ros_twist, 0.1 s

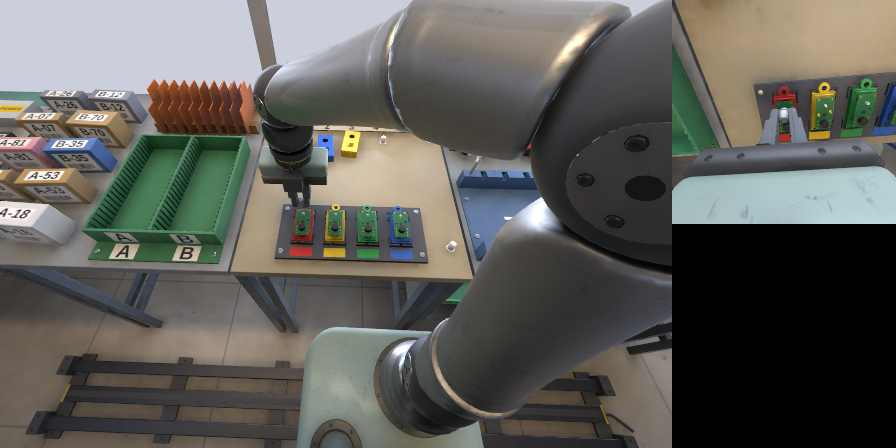R 341 240 70, 0 0 -100, 2 -100 0, 13. Camera 2 153 513, 54 3 -84, 5 -100 0

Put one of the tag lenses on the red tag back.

twist: {linear: {x: -0.007, y: -0.005, z: -0.010}, angular: {x: 0.00, y: 0.00, z: 0.00}}
gripper: {position: 0.010}
